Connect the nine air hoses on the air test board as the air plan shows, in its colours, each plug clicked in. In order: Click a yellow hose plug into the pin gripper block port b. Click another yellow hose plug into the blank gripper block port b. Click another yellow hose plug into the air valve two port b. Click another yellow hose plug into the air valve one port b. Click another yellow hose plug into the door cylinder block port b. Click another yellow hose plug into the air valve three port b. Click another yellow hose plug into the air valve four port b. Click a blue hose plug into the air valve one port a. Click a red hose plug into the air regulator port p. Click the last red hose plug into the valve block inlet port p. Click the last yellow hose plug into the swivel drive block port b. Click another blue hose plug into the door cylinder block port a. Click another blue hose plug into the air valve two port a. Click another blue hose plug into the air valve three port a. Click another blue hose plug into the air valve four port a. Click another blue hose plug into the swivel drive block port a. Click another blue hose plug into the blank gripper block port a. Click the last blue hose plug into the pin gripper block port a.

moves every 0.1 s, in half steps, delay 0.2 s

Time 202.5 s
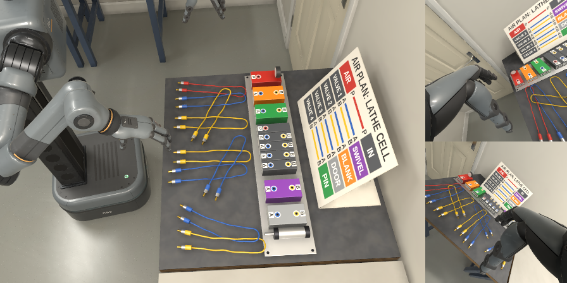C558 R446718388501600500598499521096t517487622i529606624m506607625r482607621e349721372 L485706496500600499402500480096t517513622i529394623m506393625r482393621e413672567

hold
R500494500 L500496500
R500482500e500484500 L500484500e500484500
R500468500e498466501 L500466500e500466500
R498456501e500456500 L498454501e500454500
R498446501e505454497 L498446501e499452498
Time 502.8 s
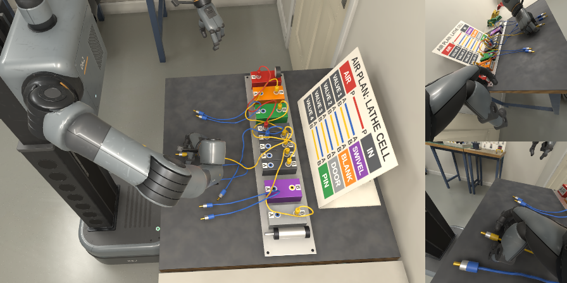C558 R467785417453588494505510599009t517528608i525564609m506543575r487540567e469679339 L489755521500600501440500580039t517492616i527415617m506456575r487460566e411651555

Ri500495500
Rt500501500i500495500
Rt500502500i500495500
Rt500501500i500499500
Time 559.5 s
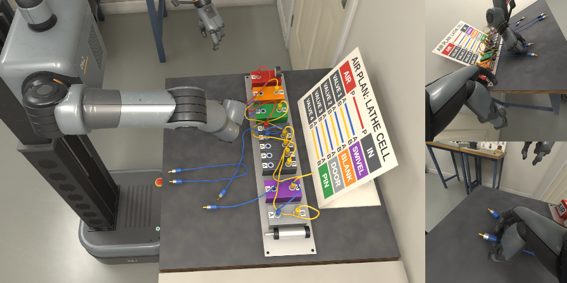C558 R482785450455589491500510600008t518527608i525560609m506544575r487540566e479674381 L489755521500600501440500580039t517492616i527415617m506456575r487460566e411651555

Ri500495500
Rt499499500i499495500
Rt500504497i500496497m500500499
Rt501513493i499489491m500500497r500501498
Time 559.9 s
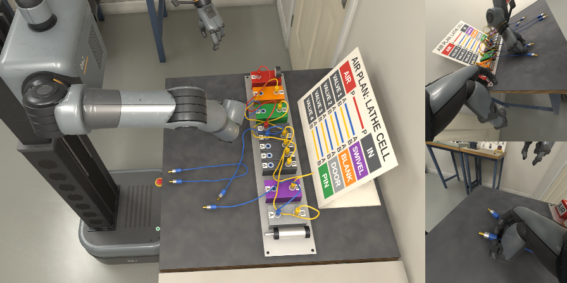C558 R482785450455589491500510600003t518530608i525555610m506544575r487540566e479674381 L489755521500600501440500580039t517492616i527415617m506456575r487460566e411651555

Rt504522488i499483486r500500497
Rt504522488i498481485m500500497
Rt504520490i499482487m500500497r500500497
Rt503516493i499485490m500500497r500500497
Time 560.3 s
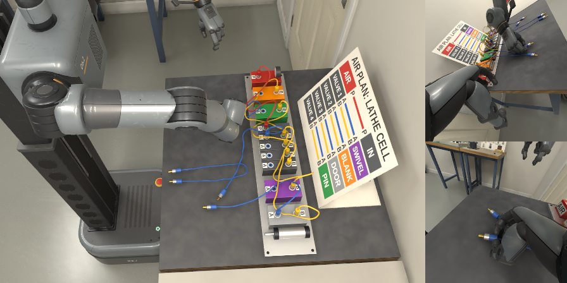C558 R482785450455589491500510600002t517531607i525554609m506544572r487540564e479674381 L489755521500600501440500580039t517492616i527415617m506456575r487460566e411651555

Rt502511495i499489493m500500497
Rm500500497r500500497
Rm500500497
R500494500
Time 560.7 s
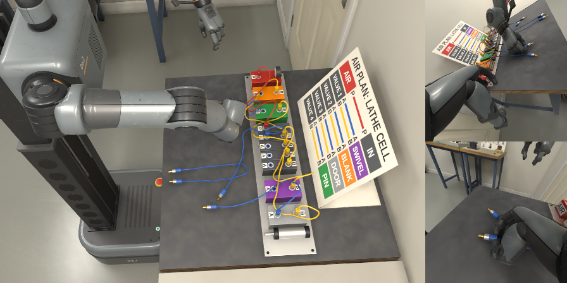C558 R482785450455589491500510600002t516531608i525554609m506544569r487540561e479674381 L489755521500600501440500580039t517492616i527415617m506456575r487460566e411651555

R502478496500500498500t503512495m500500497r500501498
R504460492502500490500
R508450488505502480500
R513446482507502474500t503514494i499487491m500501499r500501499
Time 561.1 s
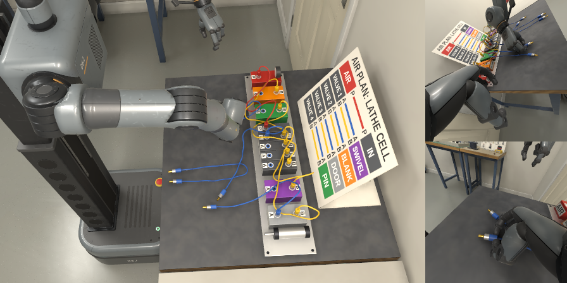C558 R482782450457590491500510600002t517531608i525555609m506544565r487541558e480669378 L489755521500600501440500580039t517492616i527415617m506456575r487460566e411651555

R519444477509502468500t503516493i499485490m500501499
R523446475509502466500t504518491i499483487r500501499
R527454471509502466500t504520490i498481486r500501499
R531460469509502464500t505522488i499479484
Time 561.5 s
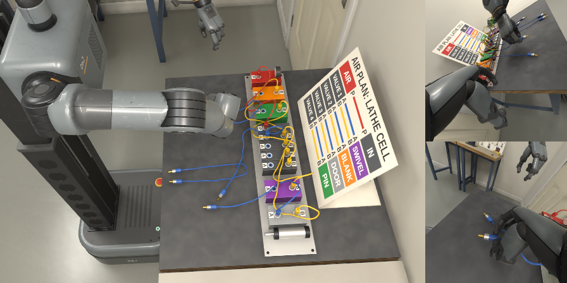C558 R486770446477597497504504600002t517531608i525555610m506545564r487542557e479659364 L489755521500600501440500580039t517492616i527415617m506456575r487460566e411651555

R533466467509504464500t504520490i498481486
R533470465509504466500t504515493i499485489m500501498r500501499
R533474465509502466500t503512494i499487491
R533478467509502466500i499488491m500500499
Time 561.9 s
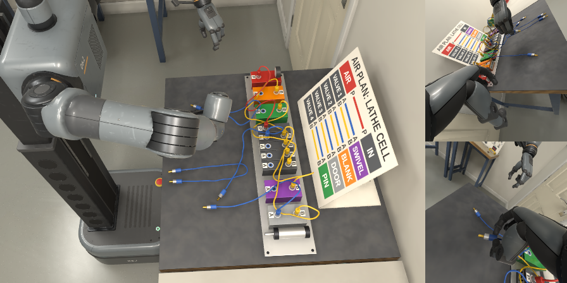C558 R494762439504600504506496600002t517531608i525554610m506545563r486543556e474658347 L489755521500600501440500580039t517492616i527415617m506456575r487460566e411651555

R533482467509502466500m500499501
R533484465509504464500t503511495i499488492r500499501
R533484465509504464500t503513494i499487490
R533486467511502464500t504516493i499484489
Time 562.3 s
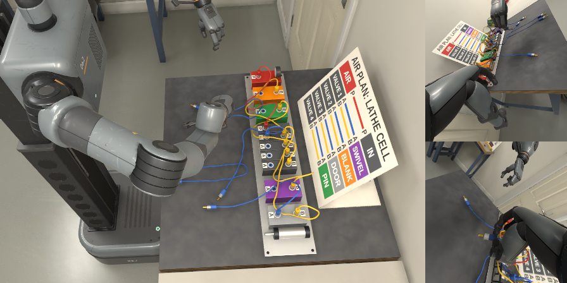C558 R502757432530595510506488599002t517531608i525554610m506545562r486544555e465667331 L489755521500600501440500580039t517492616i527415617m506456575r487460566e411651555

R533488469511502464500t504518491i499483487
R535490469509504464500t504520490i498481485
R535490471509504464500t505522488i499479483
R535490473511504466500t505523487i498478482
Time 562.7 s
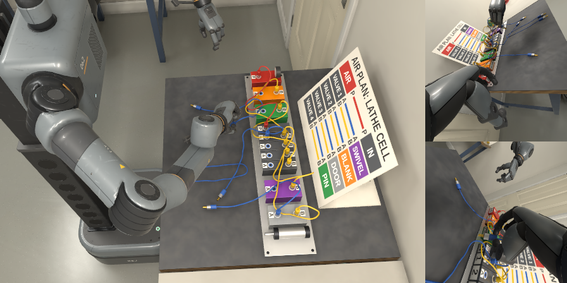C558 R511753425555582515503480598002t517531608i525554610m506545563r486543556e452682320 L489755521500600501440500580039t517492616i527415617m506456575r487460566e411651555

R535492477511502464500
R537494477511502464500
R539498477511504464500
R543504477509506466500
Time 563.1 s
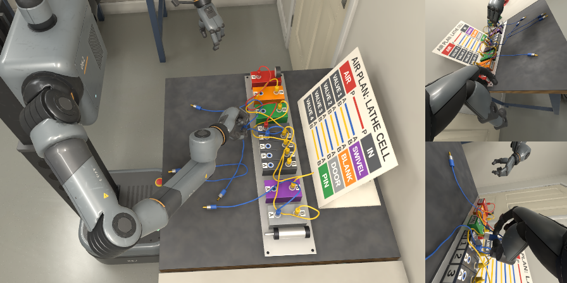C558 R519750419575563519498473596001t516531608i525554610m506545563r486543556e433708319 L489755521500600501440500580039t517492616i527415617m506456575r487460566e411651555

R551508482507506472500
R554512490505504480500
R550524496
R540530499t506522488i499479482
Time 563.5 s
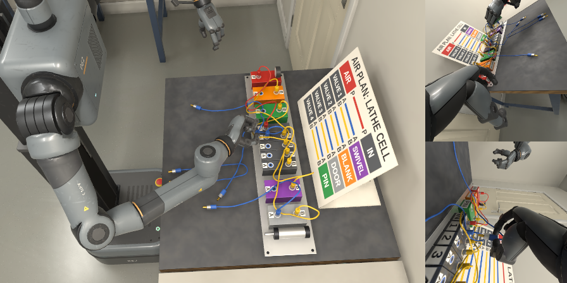C558 R530750415588543520494468595001t516532608i525554610m506545563r486543556e416732339 L489755521500600501440500580039t517492616i527415617m506456575r487460566e411651555

R522526501t505518491i499482486
R506518500
Rt504514493i499486489m500501499r500501499
Rt504511495i499488491
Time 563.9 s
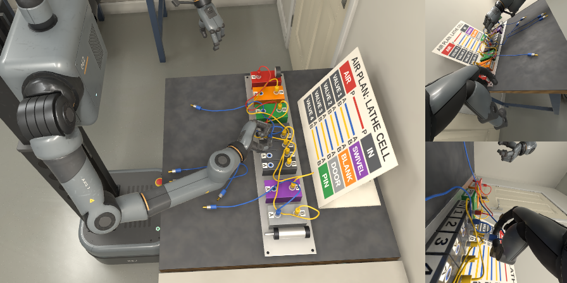C558 R537756414589541520494468594002t517531608i525554610m506545563r486543556e418735346 L489755521500600501440500580039t517492616i527415617m506456575r487460566e411651555

hold
Rm500500501
R498502502500500498500
R494504508
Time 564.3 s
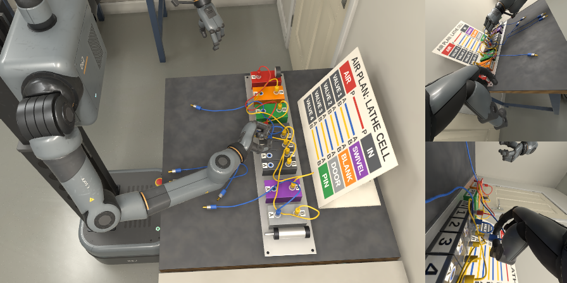C558 R537757414589541520494468594002t517531608i525554610m506546562r486544556e418735346 L489755521500600501440500580039t517492616i527415617m506456575r487460566e411651555

R494508510498500498500
R496516508496500496500
R498522502
R498520500500500498500
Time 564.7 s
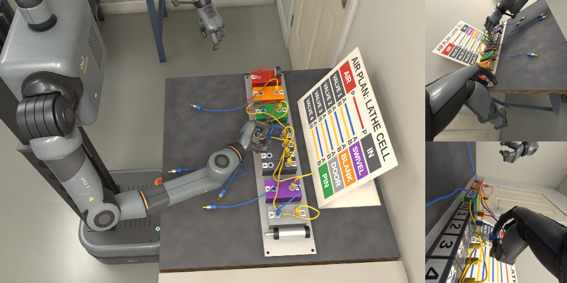C558 R536758416590540519493469595002t517531608i525554610m506546563r486544556e417736348 L489755521500600501440500580039t517492616i527415617m506456575r487460566e411651555

R500516500
R500512500
R502508500
R506506500
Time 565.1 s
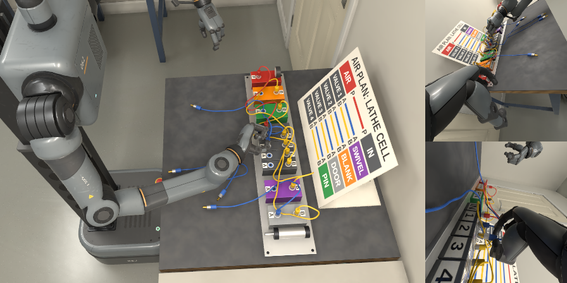C558 R536762416590538519493469595002t517531608i525554610m506546563r486544556e416738352 L489755521500600501440500580039t517492616i527415617m506456575r487460566e411651555

R510502500
R512498500
R516498499
R518500499
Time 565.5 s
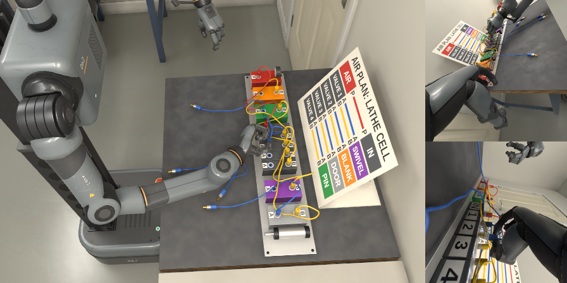C558 R537763416590538519493469595002t517531608i525554610m506546563r486544556e417738353 L489755521500600501440500580039t517492616i527415617m506456575r487460566e411651555

R516500499
R510500500
R500500500t502513494i499488492r500499501
R486500500
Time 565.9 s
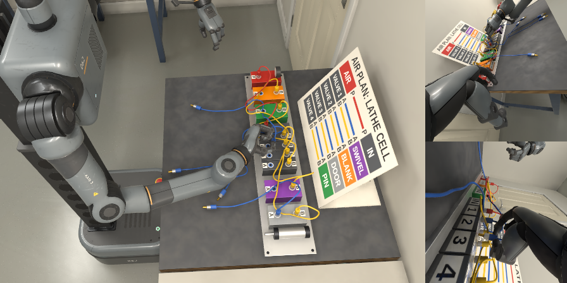C558 R541763416590538519493469595002t517531608i525554610m506546563r486544555e420737354 L489755521500600501440500580039t517492616i527415617m506456575r487460566e411651555

R480500501
R480500501
R486498500
hold
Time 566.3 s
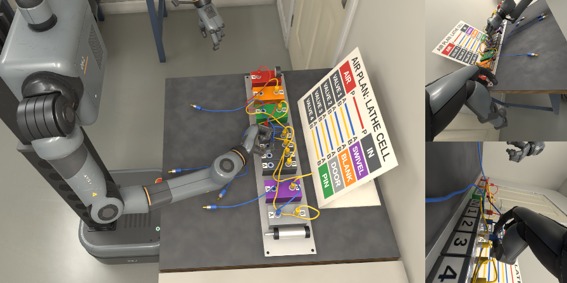C558 R538763416590539519493469595002t516531608i525554610m506546563r486543556e417738353 L489755521500600501440500580039t517492616i527415617m506456575r487460566e411651555

R500502500
R500506500
R500508500
R500508500
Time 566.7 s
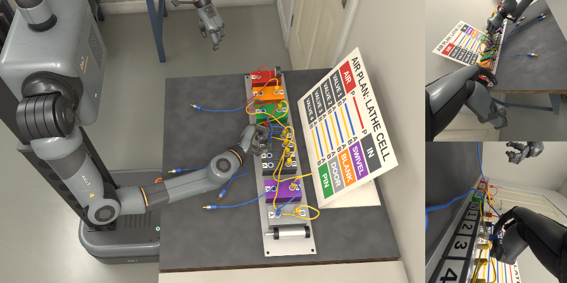C558 R537763416590538519493469595002t516531608i525554610m506546563r486543556e416738353 L489755521500600501440500580039t517492616i527415617m506456575r487460566e411651555

R500508500
Rt503515493i499486490
Rt504517492i499484489
Rt505520491i499482487
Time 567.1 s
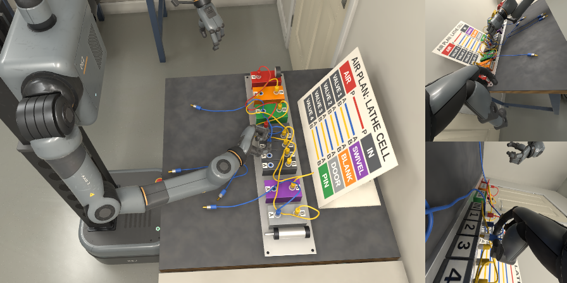C558 R537764416590538519493469595002t515531608i525554610m506546563r486543556e416738353 L489755521500600501440500580039t517492616i527415617m506456575r487460566e411651555

Rt505522489i498480485
R500506498t506525486i498477481
R500512498504500500500t506524486
R500520496508500502500
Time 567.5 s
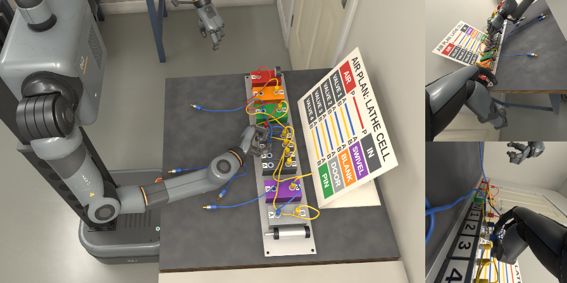C558 R537764416590538519493469595001t515532608i525554611m506546563r486543556e416738353 L489755521500600501440500580039t517492616i527415617m506456575r487460566e411651555

R502526492508502504500
R502532490508502504500
R502538488
R502544486
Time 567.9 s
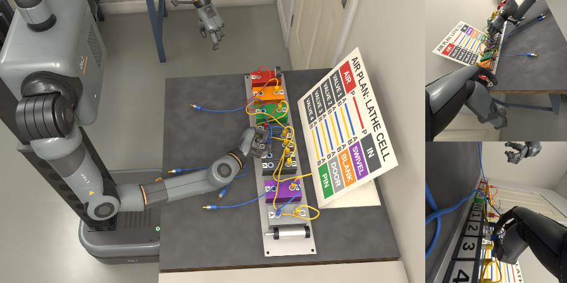C558 R537766416590538521493464593000t513534607i525555611m506546563r486543556e416739357 L489755521500600501440500580039t517492616i527415617m506456575r487460566e411651555

R501546484
R503540484
R503540482 L506500496
R501534484
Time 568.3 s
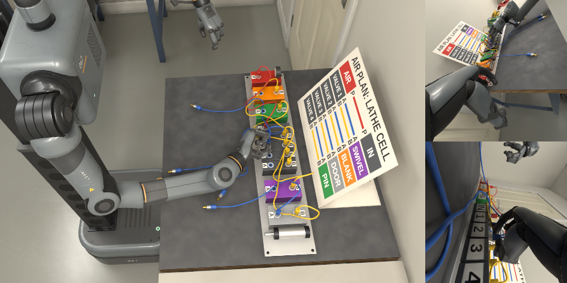C558 R537769416590536523492462592000t510536606i525555611m506546563r486543556e416740359 L488755521501600501440500580039t517492616i527415617m506456575r487460566e411651555

R502522490
R500512494
R500506498
R500502500
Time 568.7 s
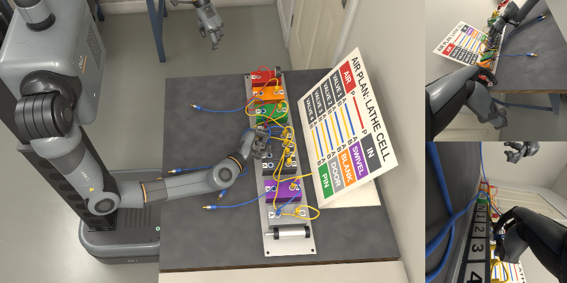C558 R537769416590537522493462592000t510537606i525555611m506546563r486543556e415740358 L489755521500600501440500580039t517492616i527415617m506456575r487460566e411651555

R500504502 L500500500
R500504500
hold
L500500502
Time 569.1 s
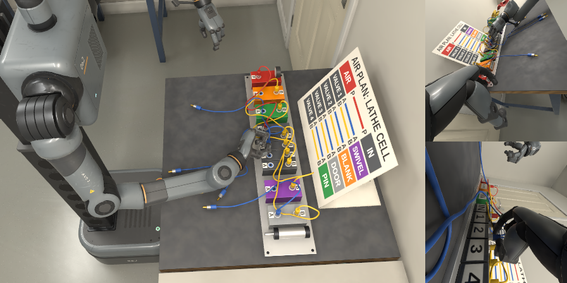C558 R536768416590538521494463593000t510536606i525555611m506546563r486543556e415740358 L489755521500600501440500580039t517492616i527415617m506456575r487460566e411651555

R500504500t507513494i499485490
Rt501502499i500497498
R500502500t500499500i500501500
R498502498t500498500i500502500
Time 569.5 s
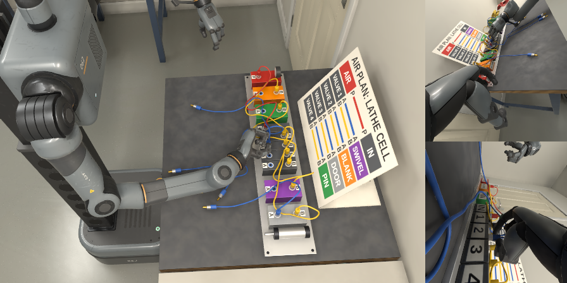C558 R536768416590538521494463593000t510536607i525555611m506546563r486543556e415740358 L489755521500600501440500580039t517492616i527415617m506456575r487460566e411651555

R498500498i500502500
R498494498t500498500i500503500 L500500498
R498484498t503492501i501508499m500499503r500499503 L500500498
R494472496498498504500t505488501i501512499m500500506r500499505
